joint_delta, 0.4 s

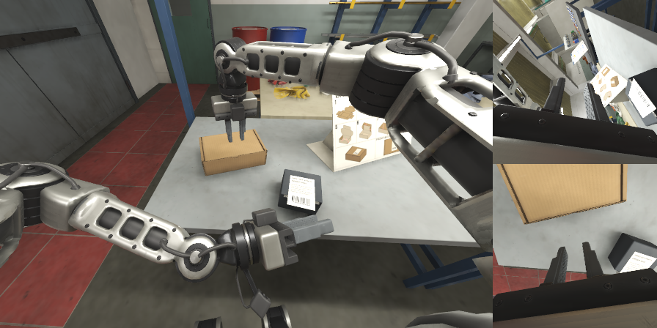R joints 100 9 -98 61 -78 89 -137, 540 -38 192, 1 0 -100, 14 -99 0, 26. L joints 74 20 -114 129 -47 -34 -19, 241 -158 194, 12 -99 -2, 62 9 -78, 32. Torso joints 401. Base. Head -8 44. Camera 121 -11 478, 71 -10 -69, -14 -99 0

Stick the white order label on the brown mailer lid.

R499500500501499499500500 L414454511494653273577500 E500499
